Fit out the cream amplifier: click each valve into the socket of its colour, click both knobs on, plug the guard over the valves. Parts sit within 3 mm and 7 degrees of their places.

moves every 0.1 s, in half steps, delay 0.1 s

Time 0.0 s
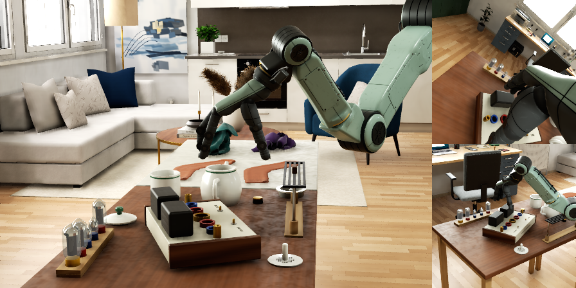C510 R510569601500600500402500522115t519487648i527625649m505626650r484626645e590565645

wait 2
Ri501500500m501500500r500488501
Ri502500500m502500500r500451492
Ri503500500m502500500r502430465
Rm502500500r503441438
Rr504472445
hold
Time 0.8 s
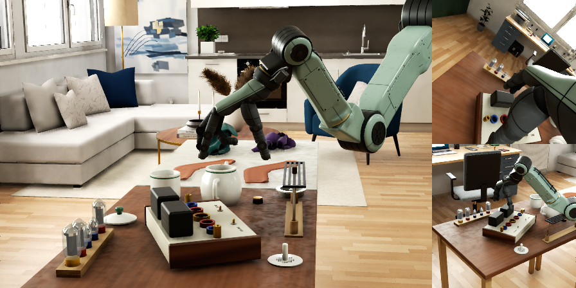C510 R510569601500600500402500522115t519487647i530625649m508626650r486550597e590565645

Rr500500491
hold
B500500504
B500500515
B500500529
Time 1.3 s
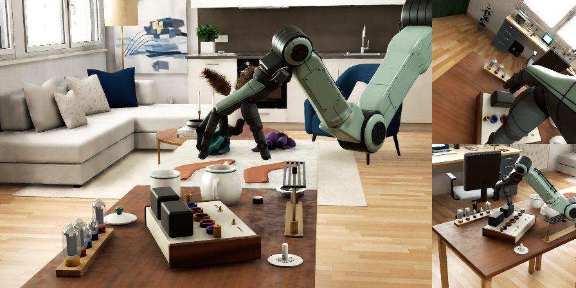C510 R511569600500600500402500521115t519487647i530625649m508626650r487548580e590565644

R503500496 B500500542
B500500550
B500500554
B500500553
B500500549
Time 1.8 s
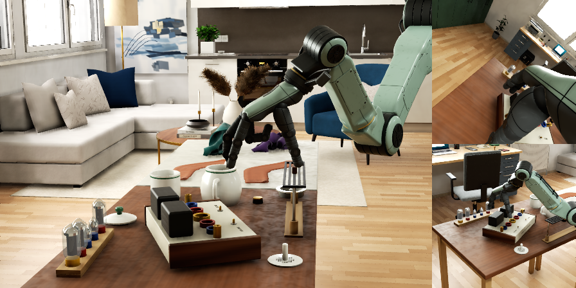C510 R530569574500600500400500503115t519487647i530625649m508626650r487548580e601565631

B500500540
B500500528
B500500514
R496500503 B502500508
B508500513
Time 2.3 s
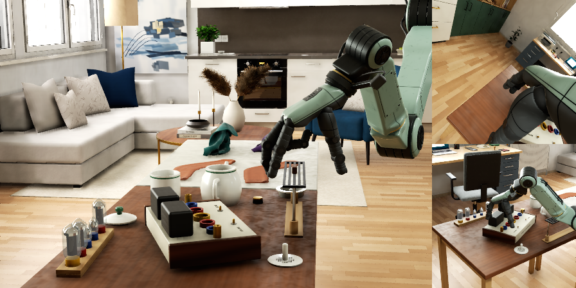C510 R544569560500600500400500492115t519487647i530625649m508626650r487548580e607565625

B516500527
R499502497 B524501539
B529501549
R501500498 B532502553
B534502556
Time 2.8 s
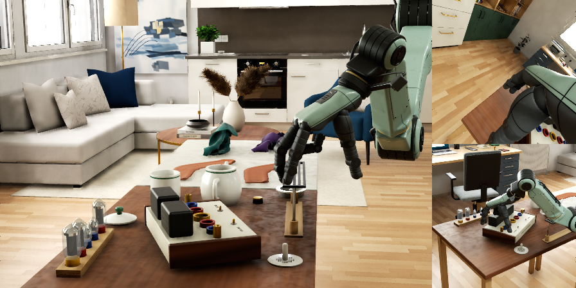C510 R551569543500600500402500479115t519487647i530625649m508626650r487548580e605565615

B533502554
B529501548
B524501540
B518501531
R501498501 B511500519
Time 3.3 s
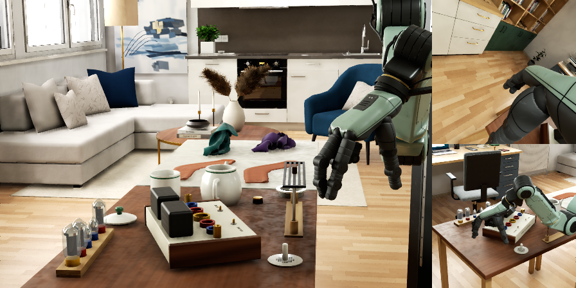C510 R566569522500600500408500461115t519487647i530625649m508626650r487548580e605565603

R497498503
hold
hold
R503500500
hold
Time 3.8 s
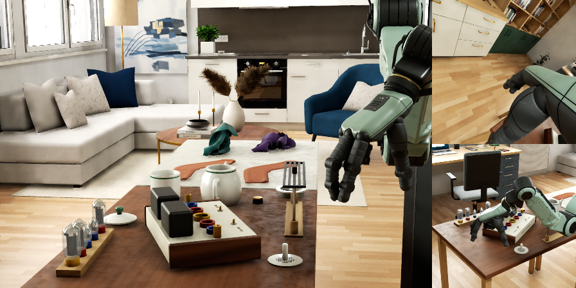C510 R567568520500600500409500459115t519487647i530625649m508626650r487548580e604565602

hold
hold
R489498508t500501500i500497501m500499500
R474500514501498501500t500504501i500493501m500496500
R457502522t500507501i500490501m500492500
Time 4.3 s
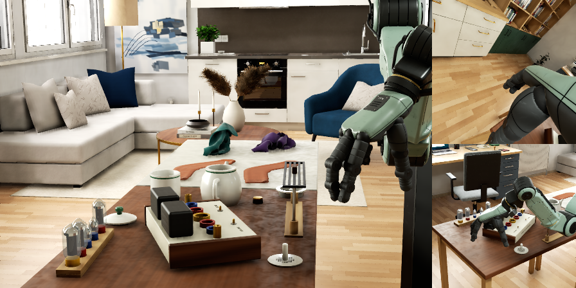C510 R565568521500600500409500459115t520488648i530623650m508625650r487548580e603566603

R443502531504496501500t500510501i500490500m500490500
R430502537506494503500t500511500i500490499m500489500
R419504543506494503500t500511500i500490500m500489500
R410506546506494503500t500510500i500490500m500489500
R409506547507492504500t500510500i500490500m500489500
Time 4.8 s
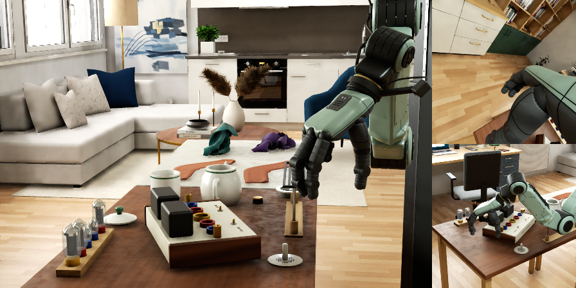C510 R547569531498600505411500454085t520503649i530606650m508609650r487548580e593568609

R409506547508492506500t500511500i500489500m500489500
R412508547510492504500t500511500i500495500m500489500
R410510549510490507500t500510500i500495500m500495500
R409510547510490507500t500503500i500496500m500495500
R410512546510490507500t500502500
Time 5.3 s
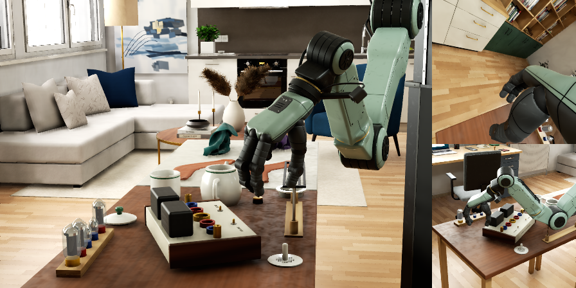C510 R521572545492599513416500446057t520519649i530594650m508595650r487548580e580569615

R410512546510490507500t500503500r500500499
R410514549508490509500t501516498i500492499m500492498r500500497
R412514547508490509500t500501500i501500500m500499500r499500500
R412516547508490509500m500501500r500500501
R412516547508488509500i500504500
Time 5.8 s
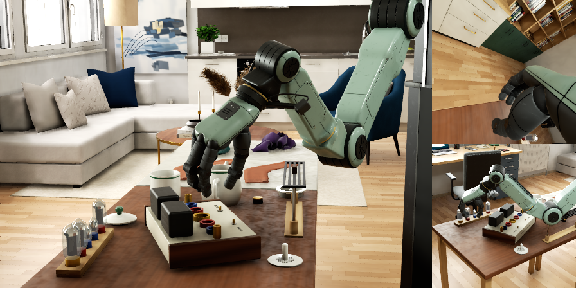C510 R496576558484596521421500438044t520526648i531589650m508589649r486548579e570569623

R412518547508488509500
R413518546508490509500
R415518547510490510500
R413520546507488510500
R413522546507490510500
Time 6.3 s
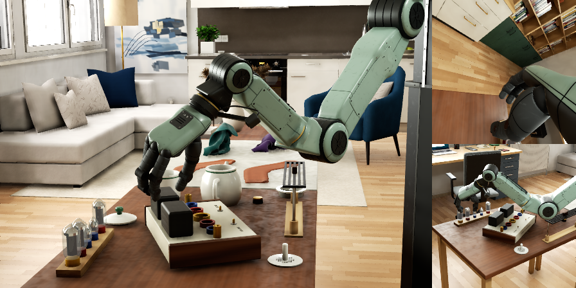C510 R471581572474593528429501430052t520521649i530591650m508591650r487549580e560567630

R412524547507490510500
R413526546506490509500
R413526546506490509500
R413528546504492510500
R418532544503492509500
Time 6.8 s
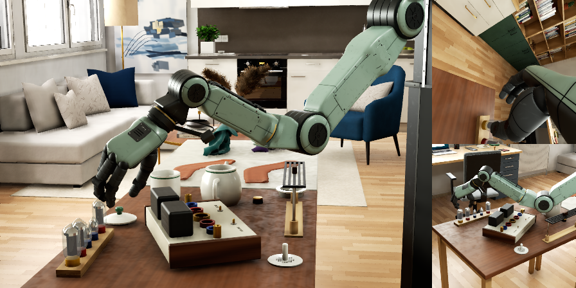C510 R445588585465588531436501424052t520521649i530591650m508591650r487549580e550562637

R419534543504492507500
R425536540504494507500
R437534533501496507500
R452530525500496506500
R466522517
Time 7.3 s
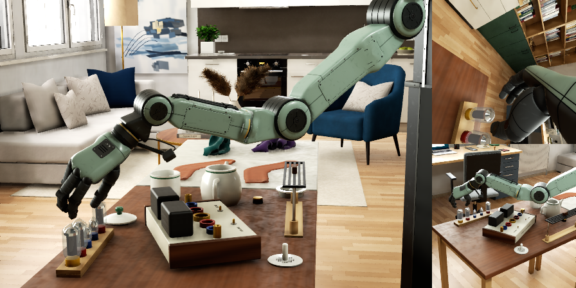C510 R425597596458585532440500420052t520521649i530591650m508591650r487549580e540554641

R477514511
R489508503
hold
hold
hold
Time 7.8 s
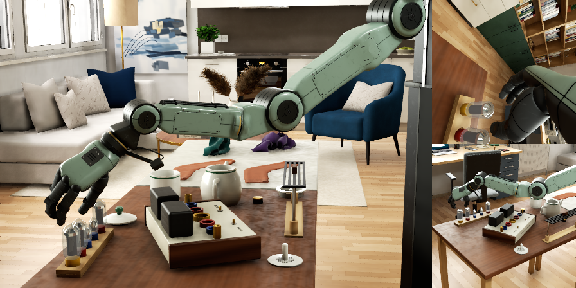C510 R420600599457585531440500420052t520521649i530591650m508591650r487549580e538551642

hold
R500510500501500499500
R497522500
R499532499
R499538499t500503500i500499500m500499500
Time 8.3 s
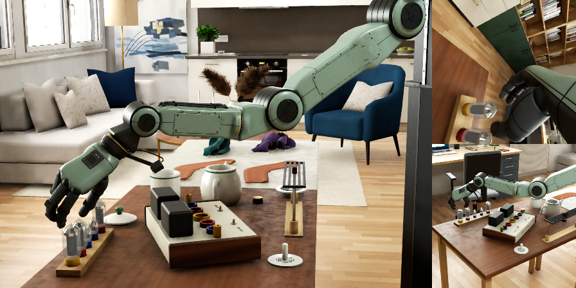C510 R420604598458585532440501420052t520521649i530591650m508591650r487549580e538550642

R500536500t500507500i500496500m500496500
R500528500
R500522500t500505500i500496500m500496500
R500516500t500504500i500496500m500496500
R501510501t500504500i500496500m500496500
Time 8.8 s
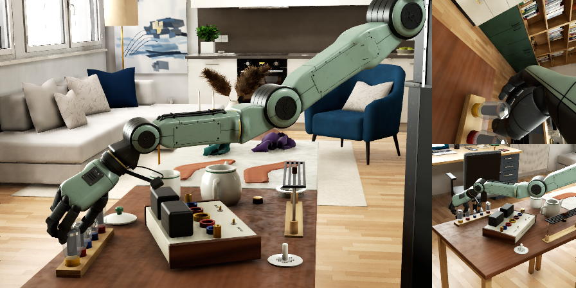C510 R420612598458585532440501420040t520528649i530587650m508587650r487549580e537548641

Rt500504500i500496500m500496500
Rt500504500i500496500m500496500
Rt500501499i500501500m501500500
Rt500508498i500498499m500498499r500500499
Rt501515496i499494499m500495498r500500496
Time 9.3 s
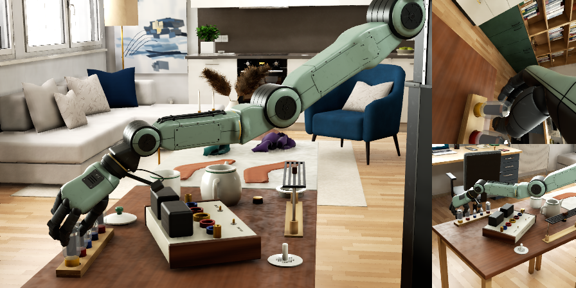C510 R420613598458585532440500420034t520531648i531584650m508584650r487549580e537548641

Rt501519495i499491498m499491497
Rr500500496
Ri499490498m500491497r500500497
Ri499491498r500500497
Rt502522494i499489497m500489496r500500497
R500490500t504535487i498482495m499482493r500501497
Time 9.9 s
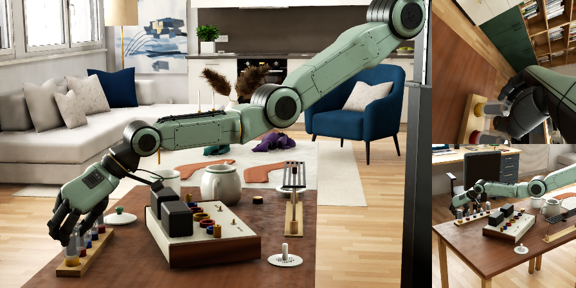C510 R420613598458585532440500420032t520533648i531583650m508583649r487549573e537548641

R500478500t505541483i498479494m499479492r500501497
R499462499t505542483i498478494r500501497
R500450500i497478493
R504434501r500501498
R510424507r500502498
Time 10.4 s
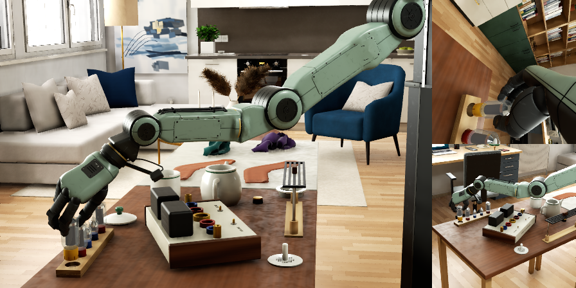C510 R420603598458585532440500420030t520533648i531582650m508582649r487550569e538551642

R522428514
R534438523500500497500
R541444530
R549452536
R559460540499500499500
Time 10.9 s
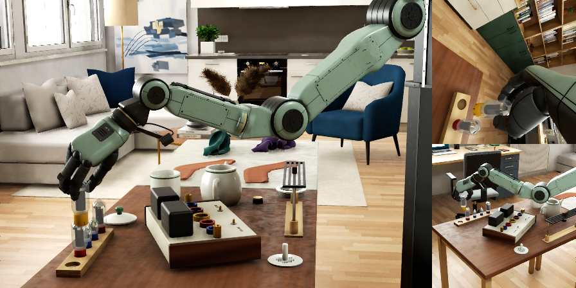C510 R429585604458585531441500419030t520533648i530582650m508582649r487552567e544560646

R566466544500498497500
R572472550
R579478555500500497500
R583484559
R587488560500500497500
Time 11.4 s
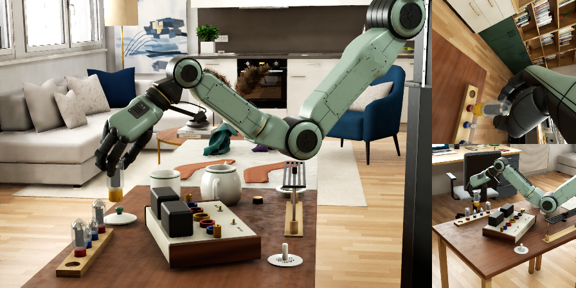C510 R449577617458586529442499419030t520533648i530582650m508582649r487552567e555574654

R590494560500500494500
R588502562500500494500
R587508560
R587514560500500497500
R584520557
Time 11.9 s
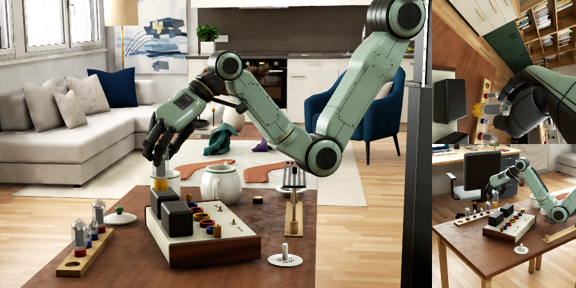C510 R473576634459587528443499418030t520533648i530582650m508582649r487552567e571586664

R573524552501500496500
R560528542
R544528530
R528524520
R514514511
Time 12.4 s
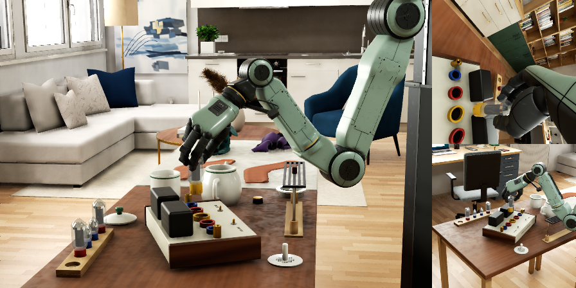C510 R491583645460587528443500418030t520533648i530582650m508582649r487552567e586593670

R504504504
R501502501
hold
hold
R500516500
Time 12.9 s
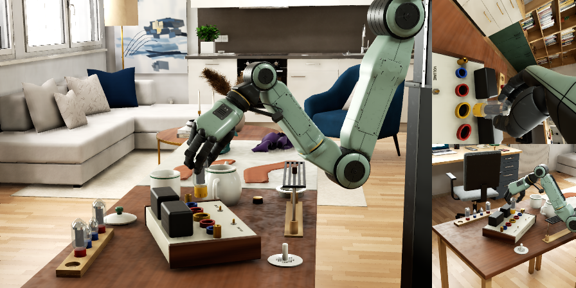C510 R492584646460587528443501418030t520533648i530582650m508582649r487552567e587593670

R501532501
R503536503497500500500
R501534501
R500532500
R500528500
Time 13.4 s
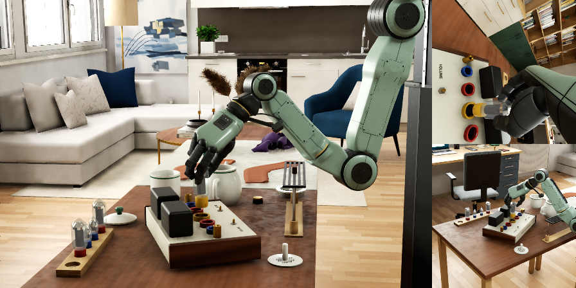C510 R492593647460588527443500418030t520533648i530582650m508582649r487552567e593595672

R500526500
R501524501
R501514501
hold
hold
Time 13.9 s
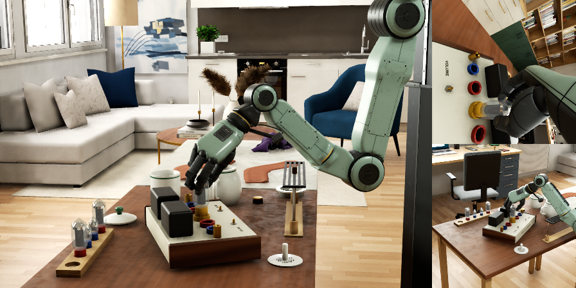C510 R492598647460587527443499418030t519533648i530582650m508582649r487552567e597596673

R500510500
R500516500
R500520500
R500526500
R501532501
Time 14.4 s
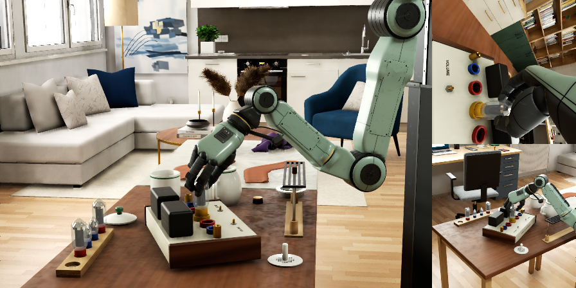C510 R492599647459587527443499418030t518533648i530582649m508582649r487552567e598596673

R501534501
R501530501
R499530501
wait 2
R499520501
R499510501t505533488i499484496m500484495
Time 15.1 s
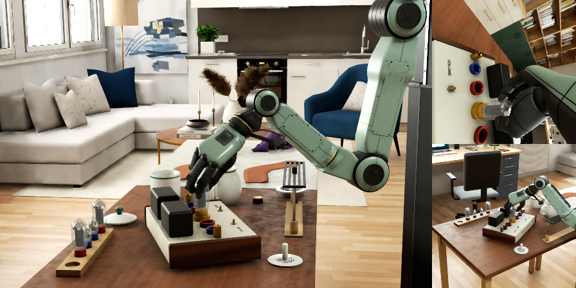C510 R492600646458587527443498418030t517533648i530582649m507582649r487552567e599597673

R499506501t501511497i500495499m500494498
R499502501t499500500i499500500m499500500
Rt499500500i499501500m500501500
R500502503t499500500
Rt500500499i500501500m500501500
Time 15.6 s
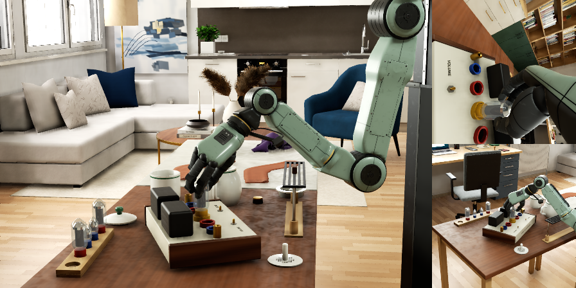C510 R492600647460588527443499418035t517531648i530584650m507584649r487552567e598597673

Rt500498500i500502500m500502500
Rt501492500i500507500m500507500r500499503
Rt501489500i501511500m501511500r500498506
Rt501492500i501508500m501507500r500499506
Rt501497500i501502500m501501500r500499507
R501498499i500498500m500497500r500499506
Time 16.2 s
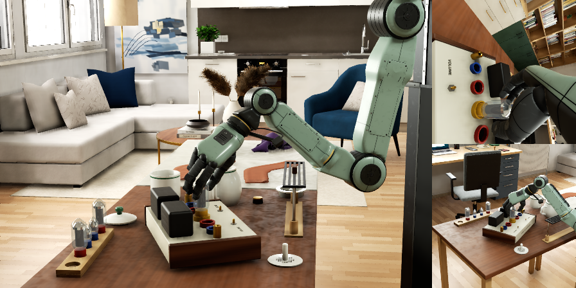C510 R492600647460588527443500418055t518521648i531595650m508594650r487550573e598596673

R500486500i500497500r500498505
R500472500r500499503
R499458499
R496452499i500499500
R485460493
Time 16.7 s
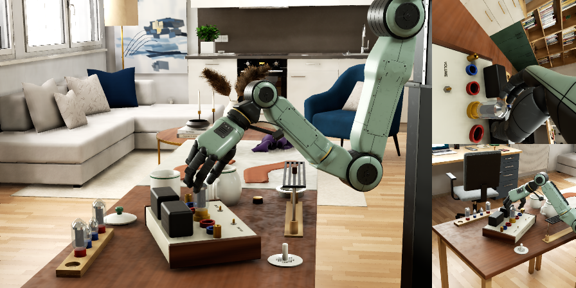C510 R492593647460588527443500418052t519521648i531592650m508591650r487548579e592595672

R469474486500498500500t501501500i500499500m500499500
R448484475t501503500i500499500
R431490467501496501500t501513498i500494499m500494499r500500498
R418494460t500501500i500499500m500499500r500500501
R410498457500496503500r500500501
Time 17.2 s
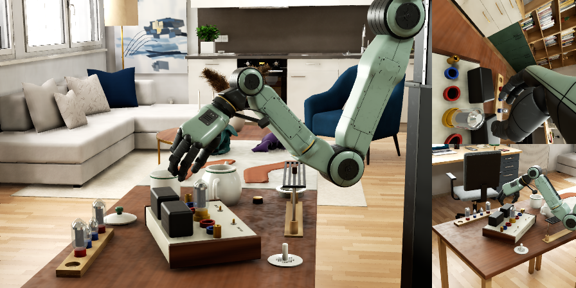C510 R479587640459587527445500417041t520528648i531588649m508588649r487548579e577589667

R407502454500494503500
R406504455501492504500
R406508455501492504500
R407512454500494506500
R409516455500494506500
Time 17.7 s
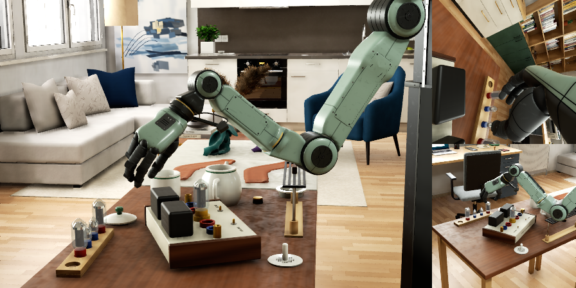C510 R452588628457586526449501414047t519523648i531590650m508589649r487548580e559578660

R410520457500492503500
R416522460499494504500
R423526464499496504500
R435530468500496503500
R447532474500496503500
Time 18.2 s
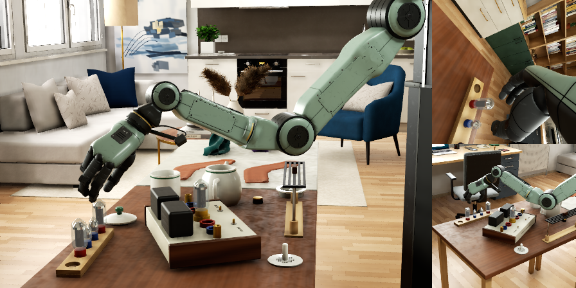C510 R429594617454585525453501412047t519523648i531590650m508589649r487548580e544564655

R462530481
R477522488
R489512494
hold
hold
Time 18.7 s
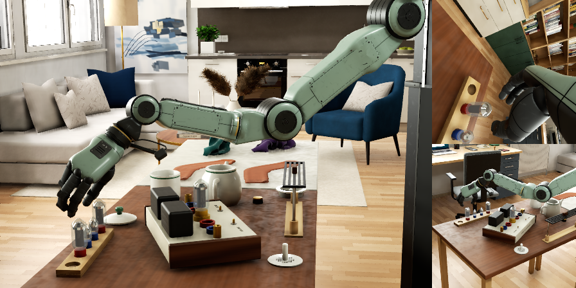C510 R421600613453585525454501411047t519523648i531590650m508589649r487548580e539558653

hold
R501512499499500501500
R503524497
R503534500
R501540501t500501500i500499500m500499500
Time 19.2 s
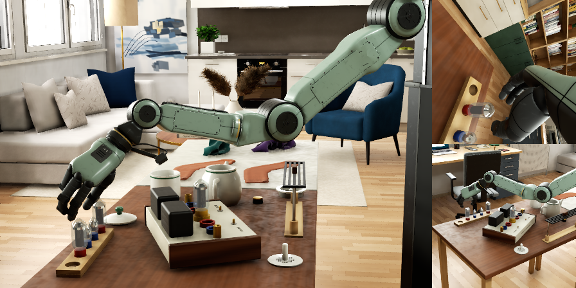C510 R421604613453585524454500411047t519523648i531590650m508590649r487548580e541560653

R500538500t500504500i500496500m500496500
R500530500
R500522500t500504500i500496500m500496500
R500518500t500503500i500496500m500496500
Rt500503500i500496500m500496500
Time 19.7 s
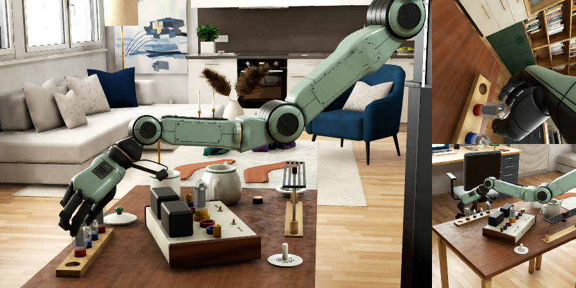C510 R421613613453585524454500411039t520527648i531585650m508585649r487548580e541560653

Rt500503500i500496500m500496500
Rt500503500i500496500m500496500
Rt500503500i500496500m500496500
Rt500499500i500501500m500496500
Rt500501500i500499500m501500500
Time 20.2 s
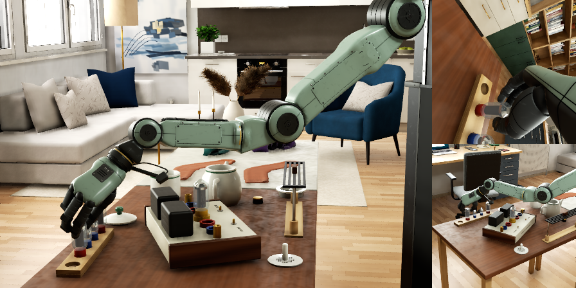C510 R421613613453585524454500411031t520530649i531580650m508579650r487548580e541560653

Rt500508498i500497499m500498499r500500498
Rt501516497i499493499m500495498r500500496
Rt501513497
Rt501513497i499493498m500494498r500500496
Rt502516496i499490497m499491497r500500497
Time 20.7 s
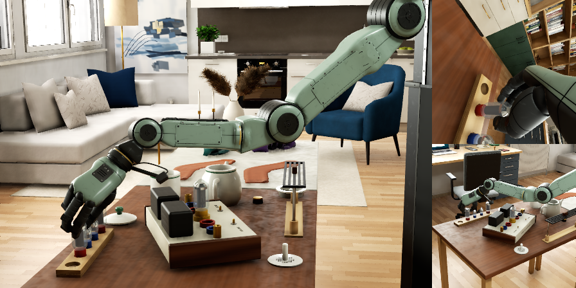C510 R421613613453585524454500411028t520532648i531579650m508579650r487549576e541560653

R500490500t503527492i498485496m499486495r500500497
R500478500t504534488i498482494m499484493r500500497
R503462500t504536487i498482494m499483493r500501497
R510450502500502500500t504537486i497481494r500501497
R523438506t505540484i497479493m499481492r500501497
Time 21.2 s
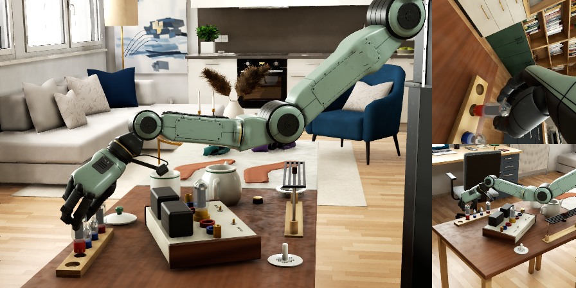C510 R422605613453585524454499411026t520533648i531578650m507578649r487549571e542561654

R538432510t505543482i497478492m500479491
R552438513500502497500i497477492r500501498
R562446518500504497500r500502499
R571452521
R580458522500504497500
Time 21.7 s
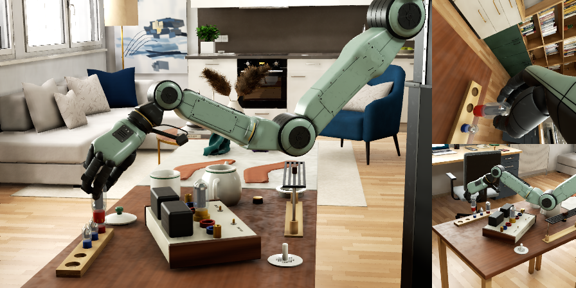C510 R437589617453585524453499412026t520533648i531578650m508578650r487551568e551571656

R587464523500506497500
R593468526500506497500
R597472528501504496500
R600478528500504494500
R600484528499506496500
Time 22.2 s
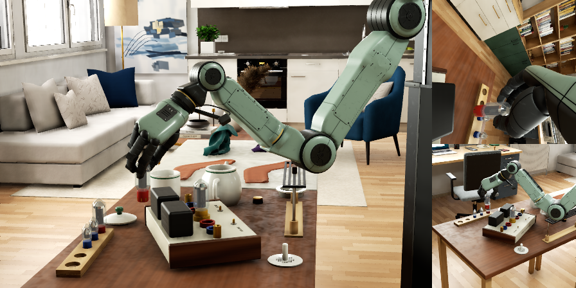C510 R464580624456586525449499414026t520533648i531578650m508578649r487552568e565582659

R600488528
R597490525501504496500
R592496525
R578502522
R561508516500502497500
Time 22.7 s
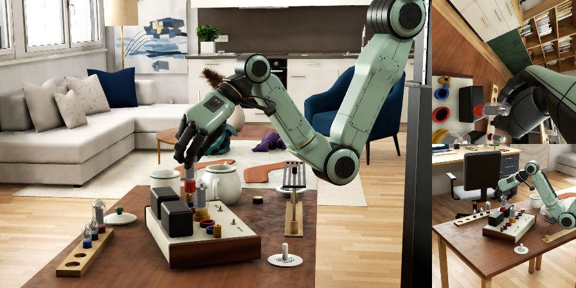C510 R490578631457587526447499415026t520533648i531578650m508578649r487552568e580590663

R541520510
R520536506
R504542501
R500538500
R500526500
